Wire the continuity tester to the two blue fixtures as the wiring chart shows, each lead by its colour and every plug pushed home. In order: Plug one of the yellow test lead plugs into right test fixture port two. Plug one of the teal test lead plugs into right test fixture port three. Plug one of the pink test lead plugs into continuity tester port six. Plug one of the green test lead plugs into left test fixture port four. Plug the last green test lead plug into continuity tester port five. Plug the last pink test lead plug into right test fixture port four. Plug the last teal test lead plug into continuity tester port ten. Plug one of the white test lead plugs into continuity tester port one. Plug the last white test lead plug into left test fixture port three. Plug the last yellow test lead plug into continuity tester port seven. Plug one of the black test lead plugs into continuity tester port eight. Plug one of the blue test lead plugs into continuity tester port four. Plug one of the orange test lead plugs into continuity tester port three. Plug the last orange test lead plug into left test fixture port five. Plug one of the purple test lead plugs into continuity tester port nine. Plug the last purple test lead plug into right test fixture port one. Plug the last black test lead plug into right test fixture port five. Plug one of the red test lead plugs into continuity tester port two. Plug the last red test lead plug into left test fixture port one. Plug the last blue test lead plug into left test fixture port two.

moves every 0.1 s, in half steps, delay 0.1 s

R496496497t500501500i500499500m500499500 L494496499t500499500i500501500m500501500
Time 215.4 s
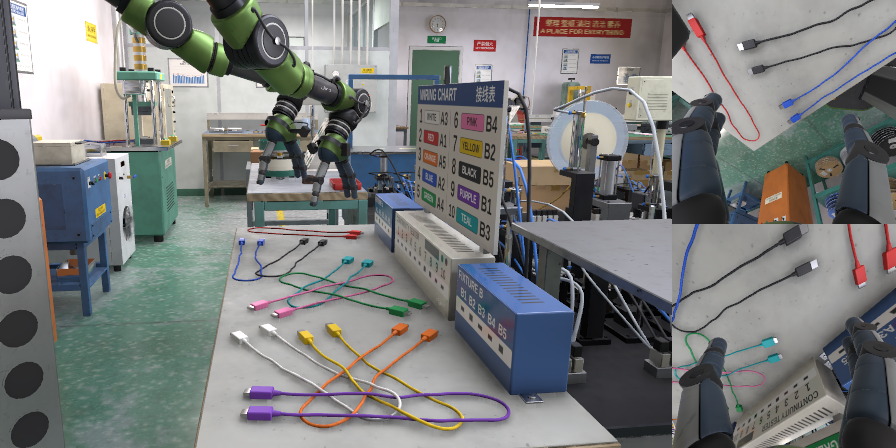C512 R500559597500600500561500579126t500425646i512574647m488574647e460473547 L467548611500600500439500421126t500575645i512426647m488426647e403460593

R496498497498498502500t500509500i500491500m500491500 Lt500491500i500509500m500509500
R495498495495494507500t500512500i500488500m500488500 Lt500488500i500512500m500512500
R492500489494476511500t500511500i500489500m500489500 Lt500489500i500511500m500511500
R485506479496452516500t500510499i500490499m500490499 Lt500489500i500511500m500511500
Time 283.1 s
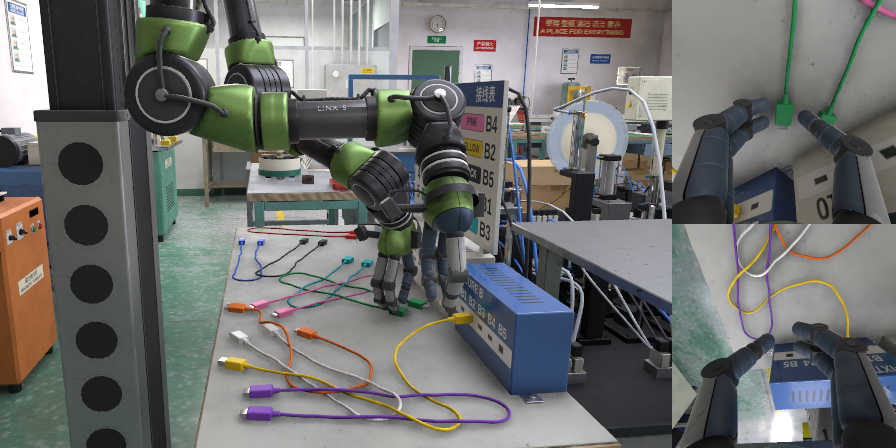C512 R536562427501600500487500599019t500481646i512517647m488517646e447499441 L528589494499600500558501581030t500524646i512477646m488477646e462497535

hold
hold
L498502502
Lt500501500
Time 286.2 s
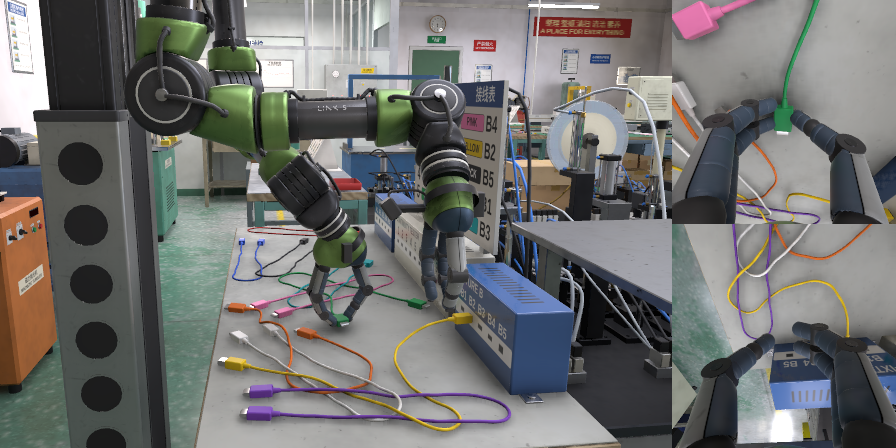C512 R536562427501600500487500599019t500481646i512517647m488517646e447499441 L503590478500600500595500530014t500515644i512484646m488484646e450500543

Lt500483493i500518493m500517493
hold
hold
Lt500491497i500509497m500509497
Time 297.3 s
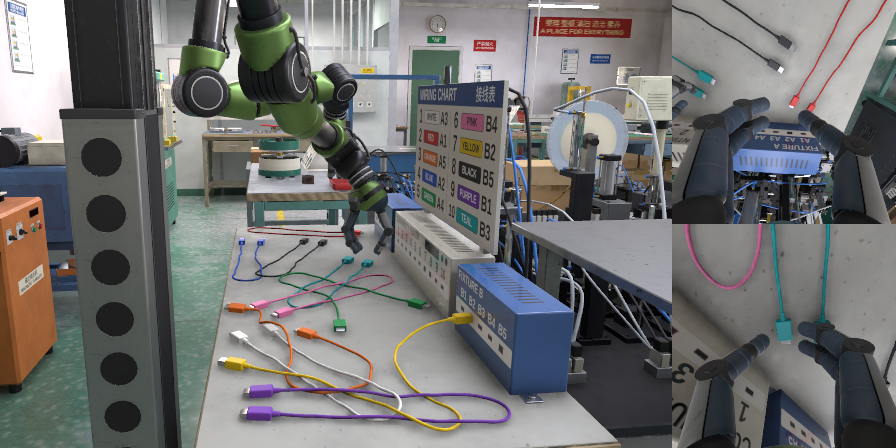C512 R519585568500600500407500537031t500475646i512523647m488523646e474490503 L500547624500600500488500599031t500525646i512476646m488477647e428498562

R498538498
R498528498
R498516498500500500500
R498508498
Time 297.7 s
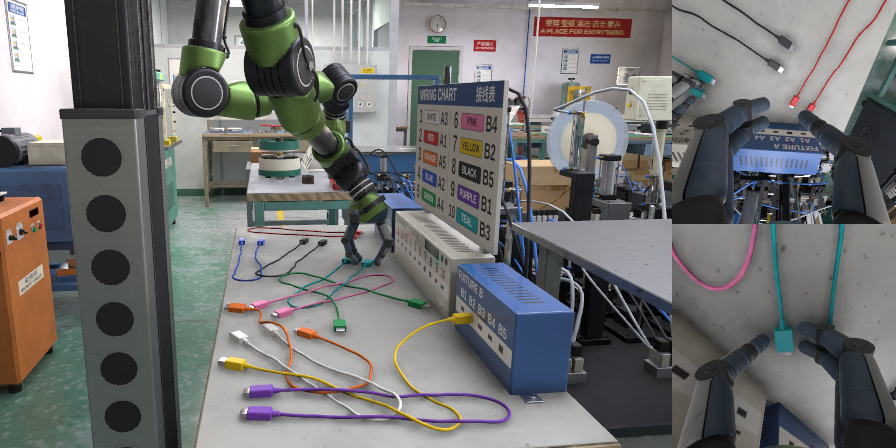C512 R519591568500600500407500536031t500475646i512523647m488523646e476487507 L500547624500600500488500599031t500525646i512476646m488477647e428498562

hold
hold
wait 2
R498500498t500505500i500495500m500496500 Lt500498500i500501500m500501500
R498498498500498500500 Lt500494498i500504499m500504499
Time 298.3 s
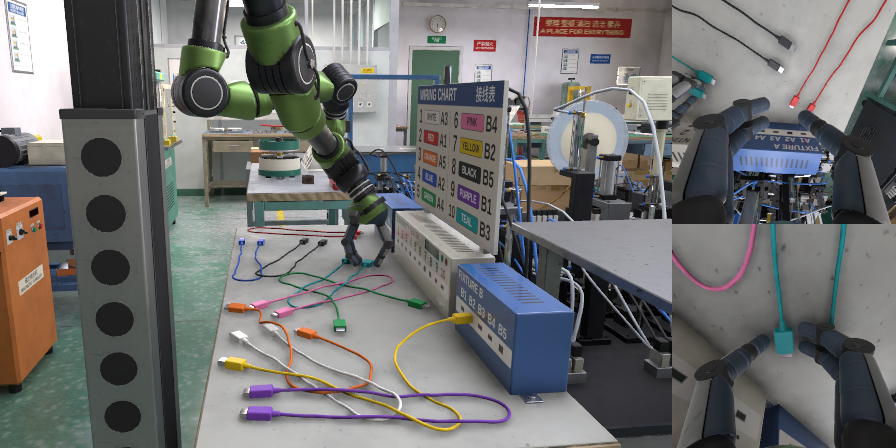C512 R519591568500600500407500536031t500475645i512523646m488523646e477486509 L500547624500600500488500599031t500525646i512476646m488477647e428498562

Rt500505500i500495500m500496500 Lt500498500i500501500m500501500
Rt500505500i500495500m500496500 Lt500501500i500501500
R498500498t500505500i500495500m500496500
Rt500505500i500495500m500496500
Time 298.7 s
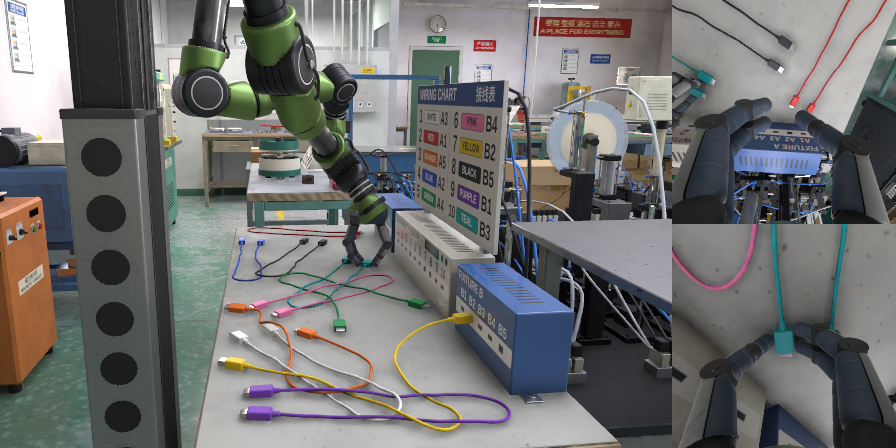C512 R519591568500600500406500535021t500481645i512518647m488519646e477486509 L500547624500600500488500599026t500522645i512478646m488478646e428498562

Rt500501500i500499500m500500501
R498500498t500512495i500491496m500492497
R498494498t500523489i500483492m500483493
R498486498t500529483i500477489m500477489
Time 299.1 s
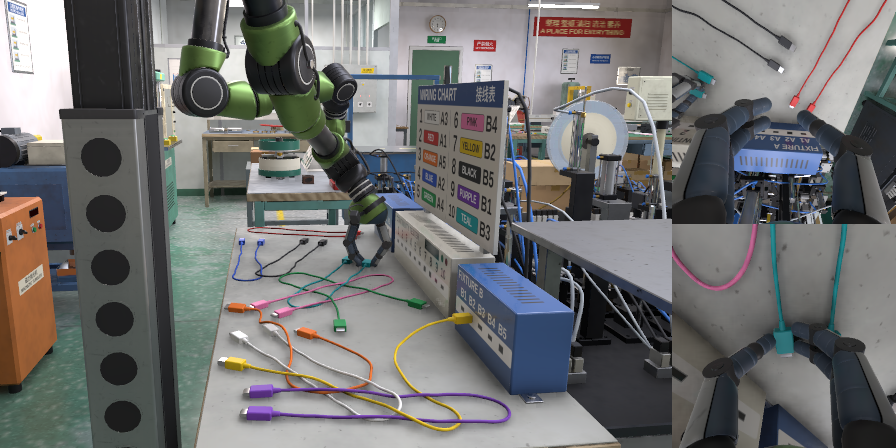C512 R519591568500600500406500535016t500483645i512516647m488517646e477486509 L500547624500600500488500599028t500523645i512478646m488478646e428498562

R495470495502502498500t500527485
R494454485503506494500t500527486i500476490m500477490 L497498494500502500500
R500440454505520493500i500476489 L493502473501508506500
R512430417505534495500t500526486 L486508448501518510500
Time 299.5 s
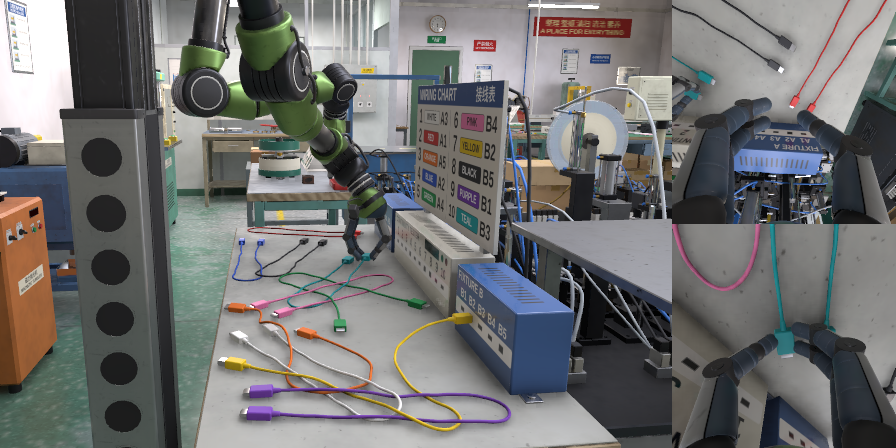C512 R519586567502600501407501537014t500485644i512516646m488517646e475489504 L500547623500600500488500599028t500523645i512478646m488478646e428498562

R523430378504544498500 L476518415502536514500
R528434352504548502500 L466526385502556514500
R532450335501548506500 L458532360501576512500
R533466327499544508500 L456536348499588508500
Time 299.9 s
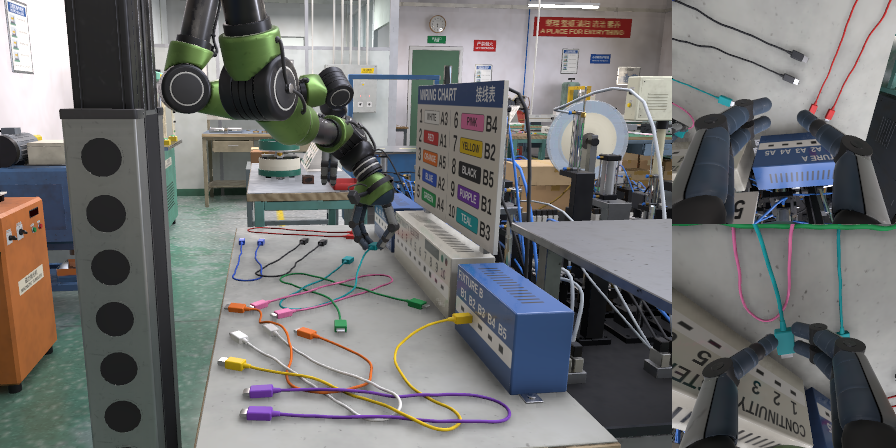C512 R523576549503600503418501557014t500485644i512516646m488517646e470497486 L496551610492600502510499600028t500523645i512478646m488478646e420496562

R533484323497540510500 L461538342493598505500
R532498321497538510500 L464538345490602503500
R532504321497538508500 L466538347486602502500
R530504320497540506500 L468536347484602502500
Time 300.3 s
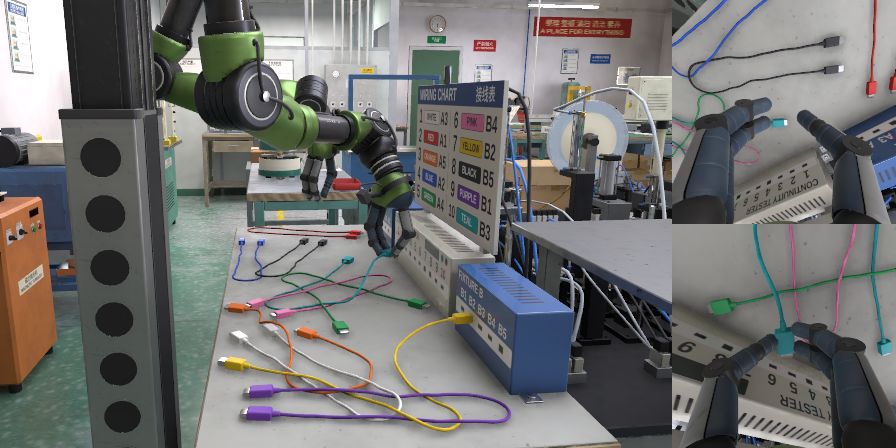C512 R529573518497600502435496576014t500485644i512516646m488517646e463500467 L490557582491599505564502577028t500523645i512478646m488478646e400488580

R528496322498542504500 L466536345482602502500
R528484322498542500500 L462536344481604504500
R527470324498542498500 L457538342481604504500
R529462324498542496500t500525487i500475488m500476489 L451540339481604504500
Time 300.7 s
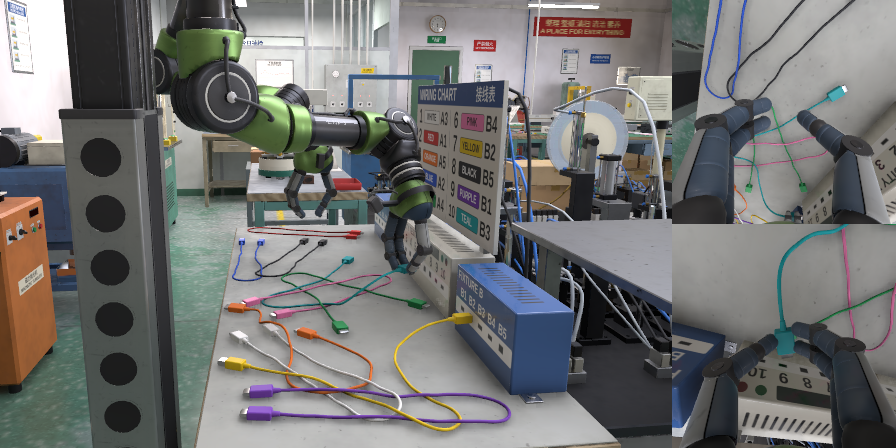C512 R533572493496600503451495587014t500485644i512516646m488517646e457500461 L486562561491600502593508537028t500523645i512478646m488478646e403486597

R529464324500540496500 L445542336482602502500
R529476324502538496500 L442546334484600500500
R522504335504534497500 L438548331486596498500
R514534353502530498500 L438548331489594495500
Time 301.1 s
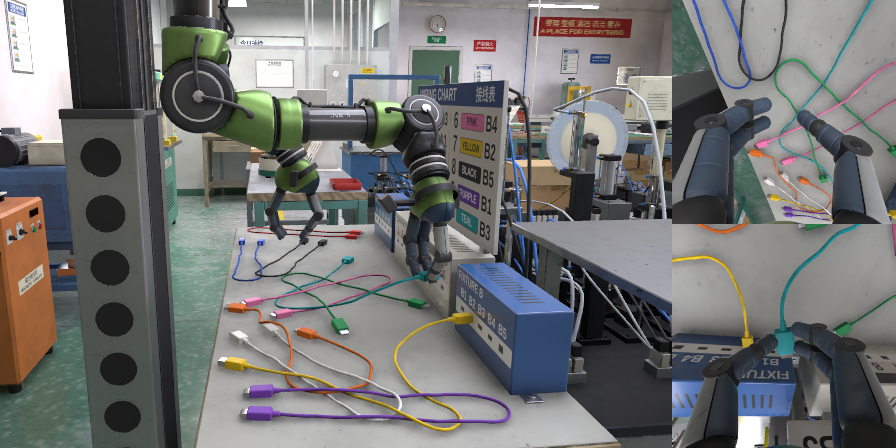C512 R538567466499600506471494595014t500485644i512516646m488517646e451500460 L478569535491600500598509481028t500523645i512478646m488478646e421489610

R502552385500522500500 L443544336491586491500
R496556419496516502500 L450540347493576487500
R494540453 L461540376495558487500
L473542410499542490500
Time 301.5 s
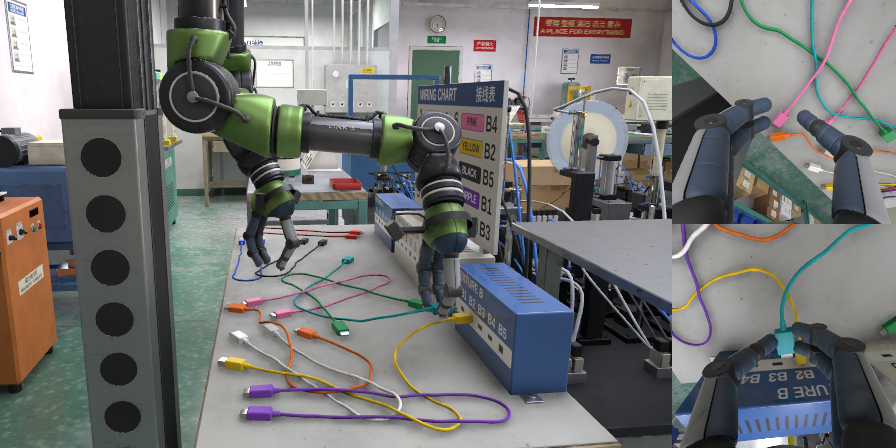C512 R539576448499600506483493598014t500485644i512516646m488517646e452500463 L469577508497600500577502437028t500523645i512478646m488478646e440496600

R497508492 L484532448
L491518473
hold
hold
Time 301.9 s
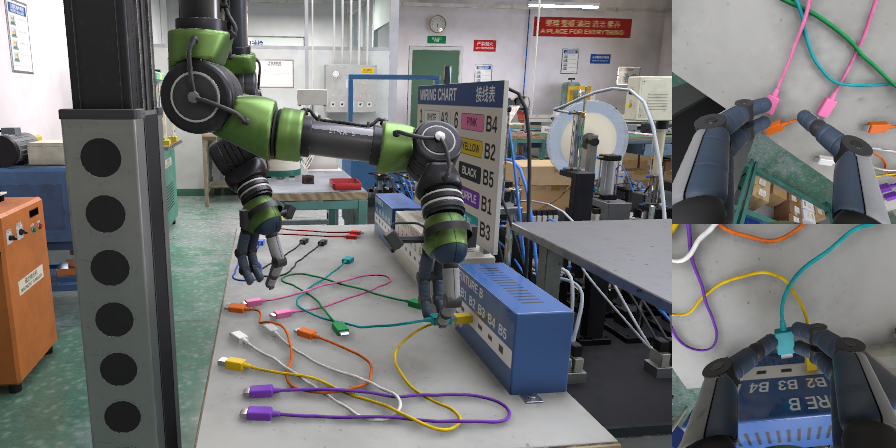C512 R539577447499600505484494599014t500485644i512516646m488517646e453500463 L467581502500600500571500429028t500523645i512478646m488478646e442497595

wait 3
R500500502
hold
hold
Rt500524488m500476488
hold
